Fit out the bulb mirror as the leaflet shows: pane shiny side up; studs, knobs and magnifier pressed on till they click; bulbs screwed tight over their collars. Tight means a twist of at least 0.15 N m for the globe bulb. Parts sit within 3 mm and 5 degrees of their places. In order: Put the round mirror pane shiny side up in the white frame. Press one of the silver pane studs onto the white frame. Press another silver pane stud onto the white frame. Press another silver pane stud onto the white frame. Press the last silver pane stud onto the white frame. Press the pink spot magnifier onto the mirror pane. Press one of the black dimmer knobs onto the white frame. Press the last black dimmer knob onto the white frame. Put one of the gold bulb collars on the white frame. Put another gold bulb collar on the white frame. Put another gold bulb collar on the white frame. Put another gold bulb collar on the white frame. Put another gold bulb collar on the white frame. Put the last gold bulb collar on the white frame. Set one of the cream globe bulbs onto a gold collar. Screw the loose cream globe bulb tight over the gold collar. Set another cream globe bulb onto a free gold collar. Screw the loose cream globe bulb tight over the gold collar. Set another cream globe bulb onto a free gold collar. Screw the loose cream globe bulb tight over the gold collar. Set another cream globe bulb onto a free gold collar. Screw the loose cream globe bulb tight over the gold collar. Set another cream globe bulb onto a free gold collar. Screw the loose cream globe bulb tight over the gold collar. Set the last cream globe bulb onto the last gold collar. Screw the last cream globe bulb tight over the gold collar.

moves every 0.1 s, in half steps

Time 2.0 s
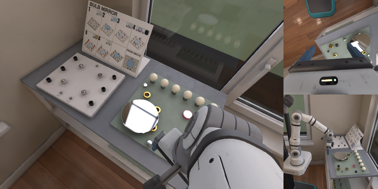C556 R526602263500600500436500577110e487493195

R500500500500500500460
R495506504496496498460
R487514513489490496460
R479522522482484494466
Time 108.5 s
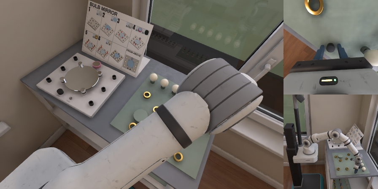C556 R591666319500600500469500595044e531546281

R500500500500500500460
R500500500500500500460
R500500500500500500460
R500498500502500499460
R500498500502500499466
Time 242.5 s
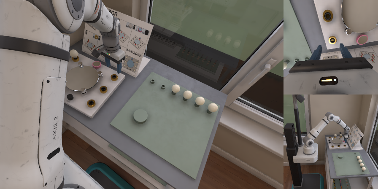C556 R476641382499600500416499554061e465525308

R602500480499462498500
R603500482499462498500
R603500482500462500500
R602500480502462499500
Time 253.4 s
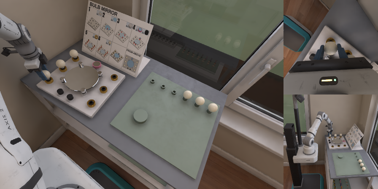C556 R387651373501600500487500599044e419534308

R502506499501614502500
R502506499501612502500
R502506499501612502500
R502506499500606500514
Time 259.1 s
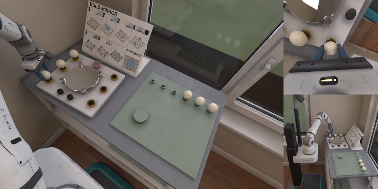C556 R388652373500600500481500402044e420534308

R500502500500612500500
R500502500500612500500
R500502500500614500500
R500502500500614500500
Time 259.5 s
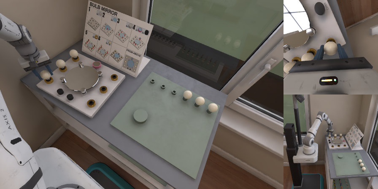C556 R388652373500600500420500440044e419534308

R500502500501612502500
R500502500501612502500
R500502500500614503500
R500502500500614503500
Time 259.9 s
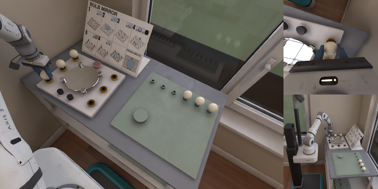C556 R388652373501600500402501518044e419534308

R500502500500614503500
R500502500500612503500
R500502500501612502500
R500502500501614502500
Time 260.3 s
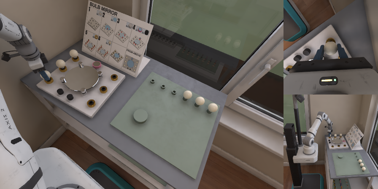C556 R388653373501600499456501590044e419535308

R500502500501614502500
R500502500501614502500
R500502500501614502500
R500502500501614502500
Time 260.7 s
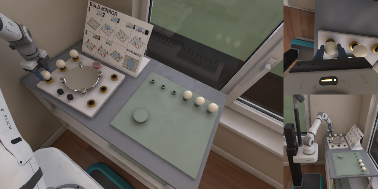C556 R388653373500600499537501593044e420535308

R500502500500606500514
R500502500500568500500
R500500500
hold
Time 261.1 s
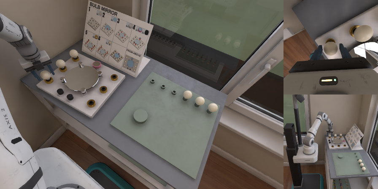C556 R388653373500600500578500563058e420535308

R500496500502492499500
R500498500502454499500
R500500500500412500500
R500500500500392500500
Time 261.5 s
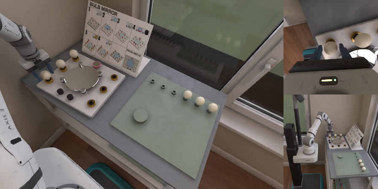C556 R388653373500600500562500579058e420534308

R500500500500388500500
R500498500500386500500
R502500499500386497500
R500500500502388499500
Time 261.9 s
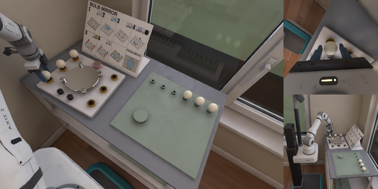C556 R388653373500600500474500596058e420534308

R499500498500388500500
R500500500499388498500
R500500500499388498500
R500500500500388500500
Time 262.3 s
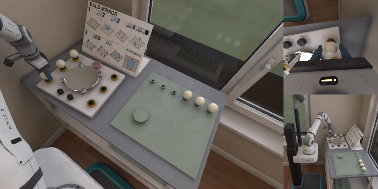C556 R388653373500600500411500546058e419535308

R500498500500388500500
R500498500502388499500
R500500500502388499500
R502500499500388500500
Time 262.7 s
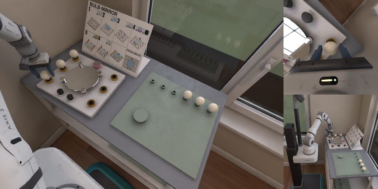C556 R388653373500600501403500476058e420534308

R502500499499386498500
R500500500500386497500
R498500501502388499500
R500500500500388500500
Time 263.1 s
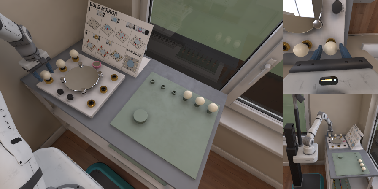C556 R388653373500600500462500408058e420534308

R502500499500388500500
R500500500500388500500
R500498500502388499500
R500500500502388499500
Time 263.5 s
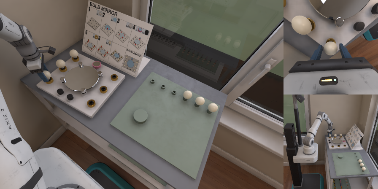C556 R388653373500600500542500409058e420534308

R500500500502388499500
R500500500499388498500
R500498500499386498500
R500500500500386500500
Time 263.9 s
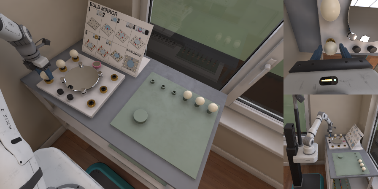C556 R388653373500600500592500460058e420535308

R500500500502394499460
R500500500502432499460
R499498498500470500460
R500500500498492501460
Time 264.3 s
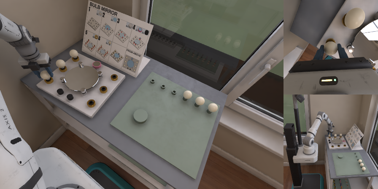C556 R388653373500600500598500522044e419534308

R500500500500498500490
R500500500500500500490
R500500500500500500490
hold
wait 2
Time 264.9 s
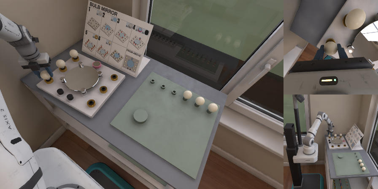C556 R388653373500600500597500523043e419535308

R500500500501546502500
R500500500500592503500
R500500500498610501500
R500500500500610503500
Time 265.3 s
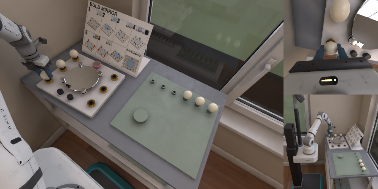C556 R388653373501600500596499471043e419535308

R500500500501610502500
R500500500501610502500
R500500500501612502500
R500500500501612502500
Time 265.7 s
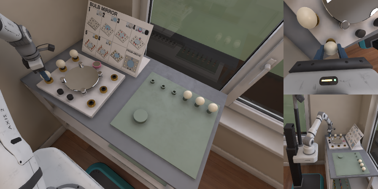C556 R388653373501600500544499410043e419535308

R500500500501610502500
R500500500501610502500
R500500500501612502500
R500500500501612502500
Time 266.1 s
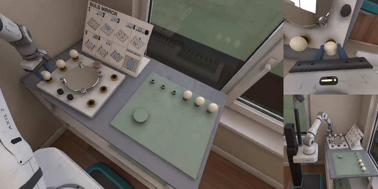C556 R388653373501600499465500406043e419535308

R500500500501610502500
R500500500501610502500
R500500500501610502500
R500502500500612500500
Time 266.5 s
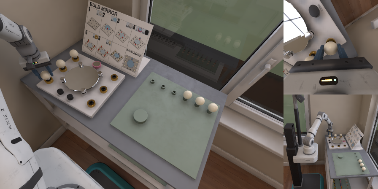C556 R388653373500600500408500461043e420535308

R500502500500612500500
R500502500500610500500
R500502500500610500500
R500502500501612502500
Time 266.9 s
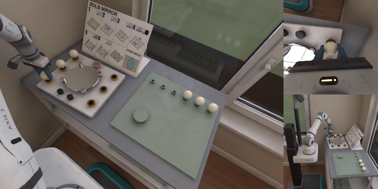C556 R388653373500600500405500531043e419535308

R500502500501612502500
R500502500501610502500
R500502500500610503500
R500502500500610503500
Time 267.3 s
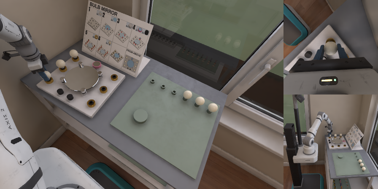C556 R388653373500600500467500594043e419535308

R500502500501612502500
R500502500501612502500
R500502500501614502490
R502500499500608500490
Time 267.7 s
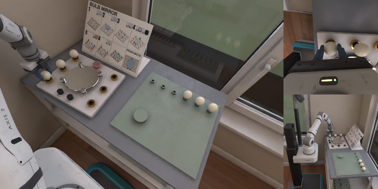C556 R387653374500600500545500590045e419535308

R502500499500570500490
hold
R500500500500506500500
hold
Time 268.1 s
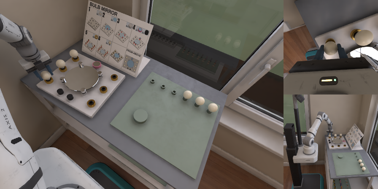C556 R388654373500600500569500573043e419535308

hold
hold
R500500500500502500514
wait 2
R500500500500502500500
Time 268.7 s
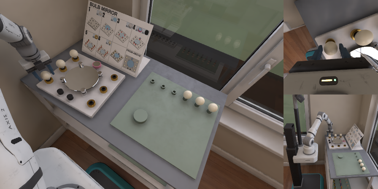C556 R388654373500600500569500572057e419535308

hold
hold
R500498500500476500500
R500498500500432500500
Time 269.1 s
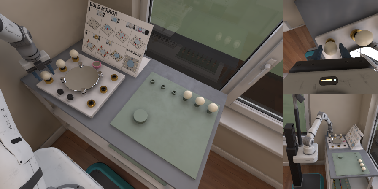C556 R388654373500600500565500576057e419535308

R500480500500418500500
R502450499500440500500
R526438497500460500500
R565450494500464500500
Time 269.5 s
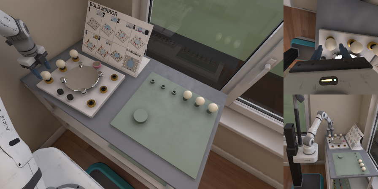C556 R389645373500600500524500597057e422530306

R595472494500464500504
R608488491500462500500
R609496490499462498500
R611500491500462497500
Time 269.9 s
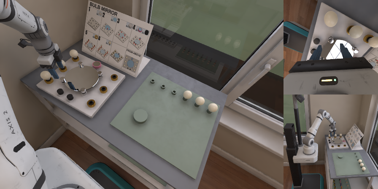C556 R411642371499600500496500600061e433522303

R611500491500462497500
R611500491499462498500
R611500491499460498500
R611500491500460500500
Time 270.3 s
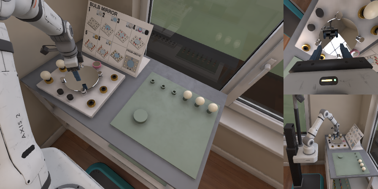C556 R432642370500600500472500596061e445519302

R609498490500462500500
R611500488500462497500
R611500491500460497500
R611500491499460498500
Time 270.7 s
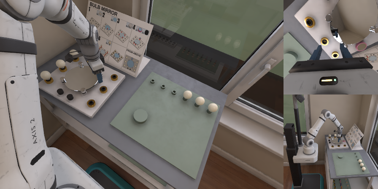C556 R458642367500600500442500582061e457517301

R611498491499462498500
R609500490500462500500
R609498490502462499500
R611500491500462497500
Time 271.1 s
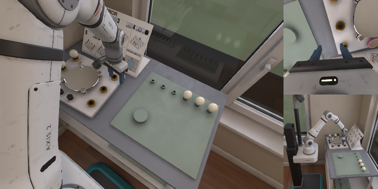C556 R479642366499600500424499565061e469517300

R611500491500460497500
R611500491499460498500
R609498490499462498500
R609498490499462498500
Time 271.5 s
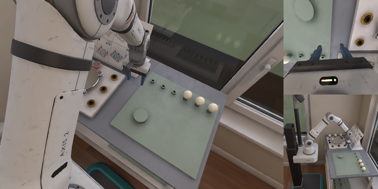C556 R505641363500600500407500537061e480519299

R611498491502462499500
R611500491500462500500
R609500490499462498500
R609500490500460497500
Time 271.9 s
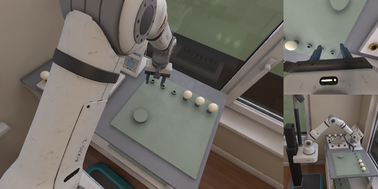C556 R526641362499600500401499513061e492524298

R611498491500460497500
R611500491499462498500
R609500492500462500500
R609500490500462500500
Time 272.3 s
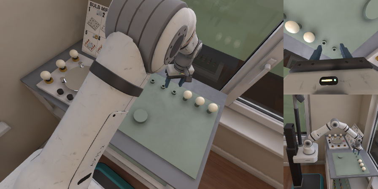C556 R552642360499600500402499481061e504531298

R604508489500462497500
R593524492500464497500
R569538496502470499500
R536546497500476500500
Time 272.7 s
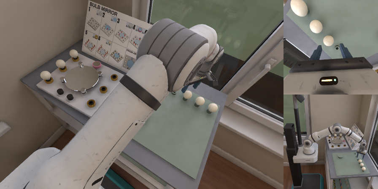C556 R571646358500600500410500456061e515542298

R512538498499486498500
R500520500500494497500
R498506501502498499500
hold
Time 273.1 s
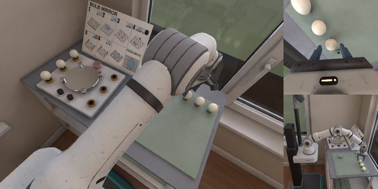C556 R573651358500600500413500450061e517545299

hold
hold
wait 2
R500514500
R499528498
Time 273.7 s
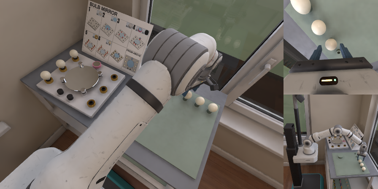C556 R573652358500600500413500450061e517546299

R499532498
R500524500
R500514500
hold
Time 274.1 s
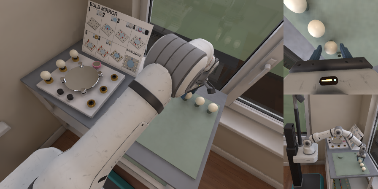C556 R573658358500600500413500450061e518549300

hold
R500498500500500500460
R500500500500500500460
R500500500500500500460
